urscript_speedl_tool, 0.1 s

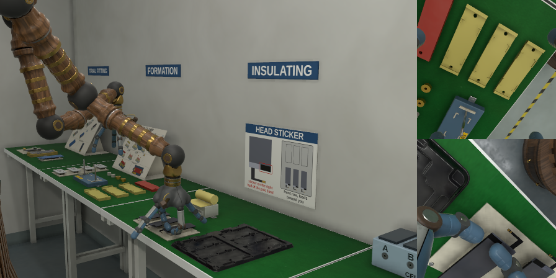R -134 572 1540, -4 100 6, -57 -8 82, 17, tips 0 -18 163, 146 0 157, 0 19 163, -143 0 160. L -444 370 2140, 0 100 0, 34 0 -94, 195, tips 0 110 179, 110 0 179, 0 -110 179, -110 0 179. Camera 591, 0 15 99, 100 0 0

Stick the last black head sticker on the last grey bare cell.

speedl(in_tool([0.000, 0.006, -0.045, 0.00, 0.00, 0.00]), a=5) # right
rq_move(226) # right
set_thumb([0.000, 0.000, 0.000]) # right
set_index([0.000, 0.000, 0.000]) # right
set_middle([0.000, 0.000, 0.000]) # right
set_ring([0.000, 0.000, 0.000]) # right
speedl(in_tool([0.000, 0.000, 0.000, 0.00, 0.00, 0.00]), a=5) # left
rq_move(0) # left
set_thumb([0.000, 0.000, 0.000]) # left
set_index([0.000, 0.000, 0.000]) # left
set_middle([0.000, 0.000, 0.000]) # left
set_ring([0.000, 0.000, 0.000]) # left
